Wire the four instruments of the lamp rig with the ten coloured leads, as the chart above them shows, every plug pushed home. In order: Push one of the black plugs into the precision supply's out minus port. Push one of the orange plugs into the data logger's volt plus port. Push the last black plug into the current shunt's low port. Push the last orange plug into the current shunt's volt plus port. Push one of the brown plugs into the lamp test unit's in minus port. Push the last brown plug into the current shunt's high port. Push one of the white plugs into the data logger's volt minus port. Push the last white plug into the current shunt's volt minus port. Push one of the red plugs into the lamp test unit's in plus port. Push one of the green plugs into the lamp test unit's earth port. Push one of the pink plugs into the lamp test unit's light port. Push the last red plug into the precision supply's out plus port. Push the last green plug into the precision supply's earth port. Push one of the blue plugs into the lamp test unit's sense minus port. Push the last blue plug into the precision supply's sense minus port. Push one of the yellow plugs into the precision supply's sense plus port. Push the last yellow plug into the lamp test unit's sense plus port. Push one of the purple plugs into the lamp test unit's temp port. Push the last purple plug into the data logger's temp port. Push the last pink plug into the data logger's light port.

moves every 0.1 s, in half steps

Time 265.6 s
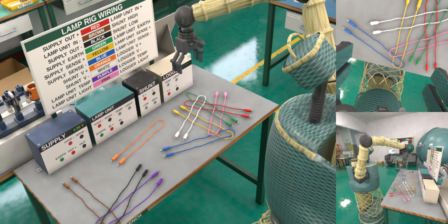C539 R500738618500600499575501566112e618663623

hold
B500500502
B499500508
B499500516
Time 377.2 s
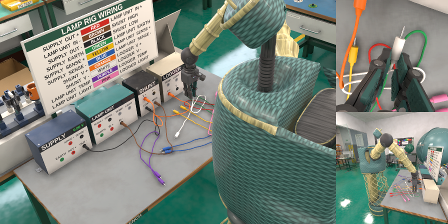C539 R501812670496600504574500568013e581665654

hold
hold
R499500499
R496500501
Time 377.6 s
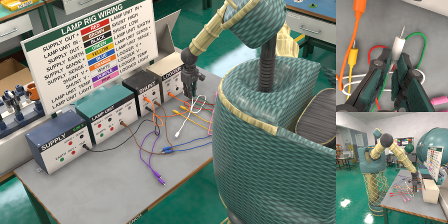C539 R500812670496600504573500568013e581665654

R487500512499502499500
R475498523
R474498524
R479500519
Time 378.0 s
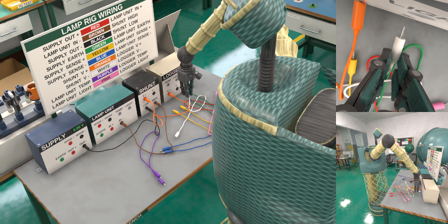C539 R496812674497600503574500567013e578667655

R484498515
R487498512e494510503
R487498515e496512504
R484500518e493512504
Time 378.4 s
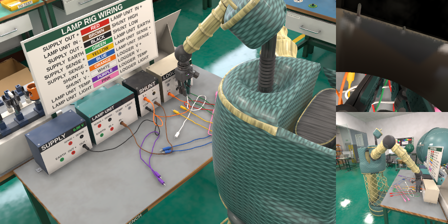C539 R493812677497600503574500567013e576668655

R484500518
R484498515
hold
hold
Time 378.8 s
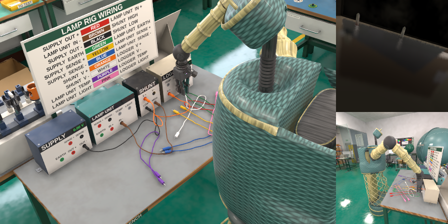C539 R492812679496600503574501567013e575669656

R496498504
R497498503
hold
hold
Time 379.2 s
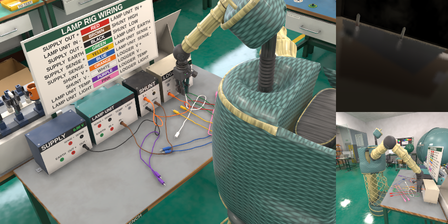C539 R492812679496600503574500567013e575669656

R497498500
R499498499
R500498497
hold
hold
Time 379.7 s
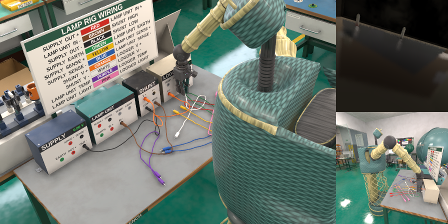C539 R492812679497600503574500567013e575669656

R500498497500500500511
hold
hold
hold
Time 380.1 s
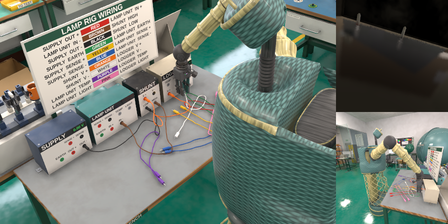C539 R492812679497600503574500567024e575669656

R500500500
hold
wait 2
R500480497
R499462493
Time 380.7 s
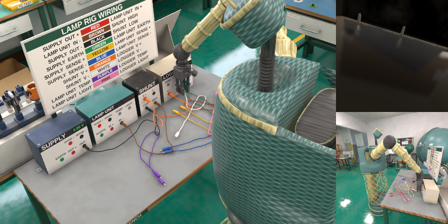C539 R492810679496600503574500567024e575668655

R487446482501500501500e512470489
R472448469503500503504e499468487
R455478454506498503500e468474489
R448514450507498505500e437486490
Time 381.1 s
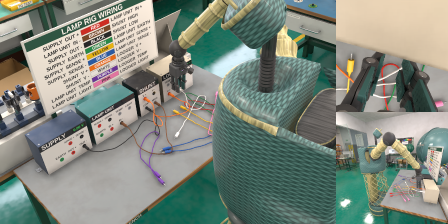C539 R485803671494600506573500568028e574662653

R460544466504498504500e438506497
R478552488e457522504
R494544500e476526506
R500528503e488518505
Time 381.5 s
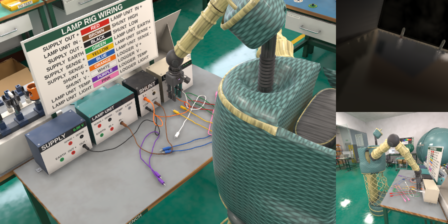C539 R481813669493599507573500568028e564665653

R499510501e497508503
R499502499e499502501
R500500497
hold
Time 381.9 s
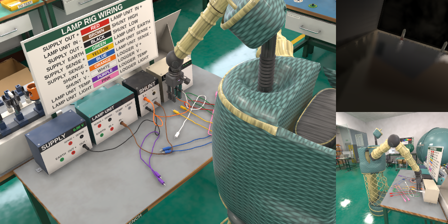C539 R481813669493599508573500568028e563666653

hold
hold
R499498499500500500472
hold
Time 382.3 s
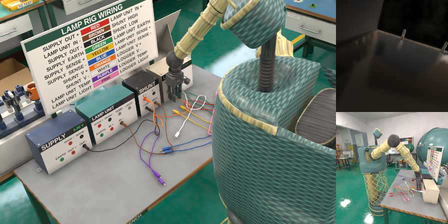C539 R480813669492599507573500568020e563666653

hold
hold
hold
hold
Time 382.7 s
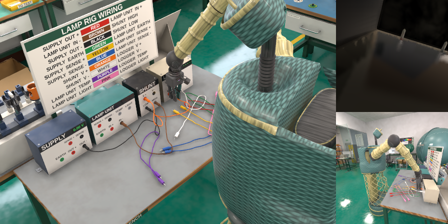C539 R481813669493599507573500568013e563666653

hold
hold
R497498503
R493498507
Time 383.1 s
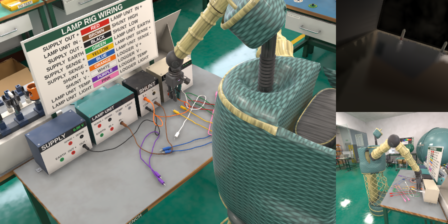C539 R481813669493600507573500568013e563666653

R491500508
R493500507
R496500504
R497500503
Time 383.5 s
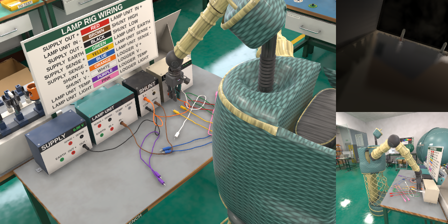C539 R480813669493599507573500568013e563666653

hold
hold
R499498499
R500498497
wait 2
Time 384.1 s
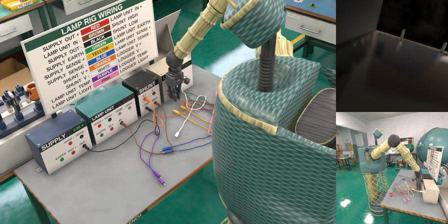C539 R480813669493599507573500568013e563666653

R500498497501500501512
hold
hold
hold
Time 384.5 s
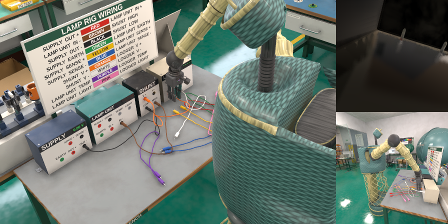C539 R480813669492599508573501568025e563665653

hold
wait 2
R502478496e514490498
R503456492500498500500e526480495
R505436479499486499500e540470493
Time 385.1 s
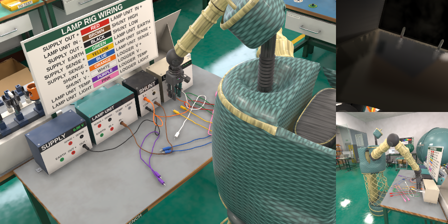C539 R481809668492599508573501568025e566663653

R507428466499472496506e544468492
R508436449497454494500e543474493
R507450437496440493500e537486496
R504466431495432491500e523494498
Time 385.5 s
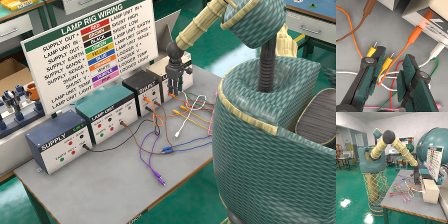C539 R482796658493600504548500588031e575657651

R503480429496430490500e507498499
R501492431498430491500e494500500
R501500431498428491500e483500499
R500506432499428490500e472500499
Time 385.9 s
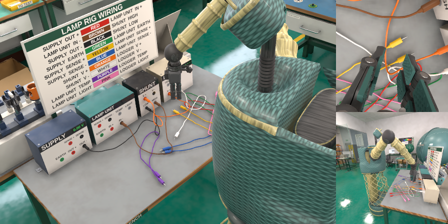C539 R483793644499600500497500600031e574657651

R497512432500430492500e462500497
R497516429502432493500e455498495
R499516431503430492500e449496492
R499518431505430493500e445496491
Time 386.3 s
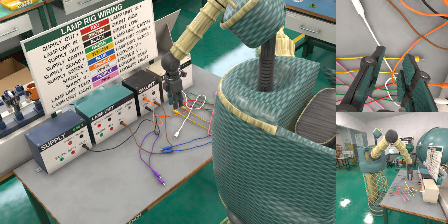C539 R483796629504600503447500585031e564656650

R496520428505432493500e440496488
R496526428503436494500e433498486
R497534432504440496500e430504486
R498542445503456497500e435514489
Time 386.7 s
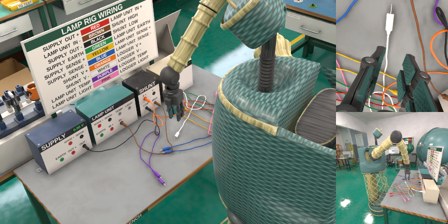C539 R482802614505599510413500550031e550656647

R500546462501474499500e448524494
R499540482500488500500e466524499
R500528492e480520502
R500514497
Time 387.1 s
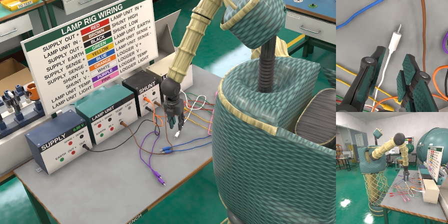C539 R482811609505599511408500539031e541660646

hold
hold
hold
R503514500501502501500
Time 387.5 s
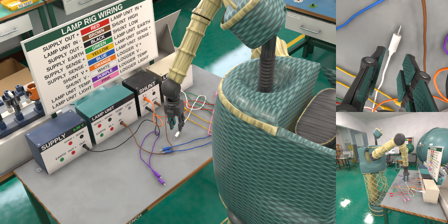C539 R482812609505599511408500539031e541661646

R506530500501504501500
R506534500
R504528502
R501520501e494518505
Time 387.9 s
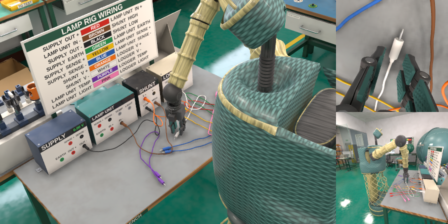C539 R483818609505599511409500540031e538665647

R500512500e498514504
hold
hold
R500500500500500500470
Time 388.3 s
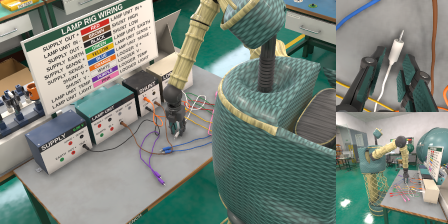C539 R483819609504599511409499540030e538667647

hold
hold
hold
hold
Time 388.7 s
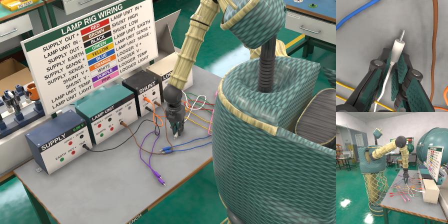C539 R483820609504599511409500540013e538667647

hold
hold
R500478500
R498454504501504499500
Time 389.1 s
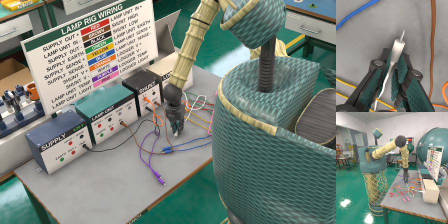C539 R483817609504599511409499541013e539666647

R498440513501524499500e537462499
R496438520500546500500e547470503
R495444529500562500500e547474503
R494454535500570500500e540480502
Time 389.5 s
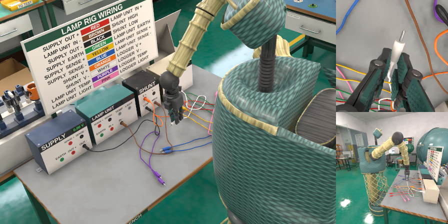C539 R483804615508599509429499571013e547658647

R491462535500574500500e532486503
R489464538500576500500e530486503
R490472536500574500500e524492502
R489476538500574500500e521494502
